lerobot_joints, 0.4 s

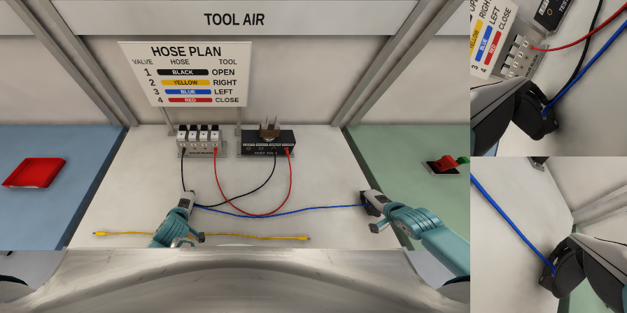R joints -33 52 7 98 21 -30 20, 304 -527 -4, 0 -26 -97, 100 -1 1, 0, tips 18 36 104, 19 58 106, 7 44 70. L joints -23 14 -25 119 -32 -56 28, 303 191 -1, 13 25 -96, -99 12 -10, 3, tips 18 -36 107, 18 -65 107, 7 -44 74. Torso joints 410. Base. Head 0 56. Camera 108 0 635, 57 0 -82, 0 -100 0
{"right_j1.pos": -33.0, "right_j2.pos": 52.0, "right_j3.pos": 6.5, "right_j4.pos": 98.5, "right_j5.pos": 21.5, "right_j6.pos": -29.6, "right_j7.pos": 19.6, "right_grip.pos": 0, "right_thumb_x.pos": 17.9, "right_thumb_y.pos": 36.2, "right_thumb_z.pos": 104.2, "right_index_x.pos": 18.6, "right_index_y.pos": 58.4, "right_index_z.pos": 106.2, "right_middle_x.pos": 6.7, "right_middle_y.pos": 43.8, "right_middle_z.pos": 70.1, "left_j1.pos": -23.2, "left_j2.pos": 13.8, "left_j3.pos": -25.1, "left_j4.pos": 118.5, "left_j5.pos": -32.3, "left_j6.pos": -55.6, "left_j7.pos": 27.7, "left_grip.pos": 3, "left_thumb_x.pos": 17.8, "left_thumb_y.pos": -36.2, "left_thumb_z.pos": 106.7, "left_index_x.pos": 17.7, "left_index_y.pos": -64.8, "left_index_z.pos": 106.7, "left_middle_x.pos": 6.6, "left_middle_y.pos": -43.7, "left_middle_z.pos": 73.9, "t1.pos": 410.0, "forward.pos": 0.0, "left.pos": 0.0, "turn_left.pos": 0.0, "pan.pos": 0.0, "tilt.pos": 55.5}

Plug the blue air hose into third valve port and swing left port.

{"right_j1.pos": -32.8, "right_j2.pos": 52.0, "right_j3.pos": 6.2, "right_j4.pos": 98.1, "right_j5.pos": 21.6, "right_j6.pos": -29.7, "right_j7.pos": 19.5, "right_grip.pos": 0, "right_thumb_x.pos": 19.6, "right_thumb_y.pos": 49.8, "right_thumb_z.pos": 96.6, "right_index_x.pos": 21.5, "right_index_y.pos": 42.7, "right_index_z.pos": 98.1, "right_middle_x.pos": 6.7, "right_middle_y.pos": 43.8, "right_middle_z.pos": 64.7, "left_j1.pos": -23.1, "left_j2.pos": 13.7, "left_j3.pos": -25.2, "left_j4.pos": 118.0, "left_j5.pos": -32.1, "left_j6.pos": -55.8, "left_j7.pos": 27.5, "left_grip.pos": 0, "left_thumb_x.pos": 17.9, "left_thumb_y.pos": -40.7, "left_thumb_z.pos": 102.7, "left_index_x.pos": 18.6, "left_index_y.pos": -57.9, "left_index_z.pos": 104.6, "left_middle_x.pos": 6.6, "left_middle_y.pos": -43.7, "left_middle_z.pos": 71.9, "t1.pos": 409.7, "forward.pos": 0.1, "left.pos": 0.0, "turn_left.pos": 0.0, "pan.pos": 0.0, "tilt.pos": 55.5}
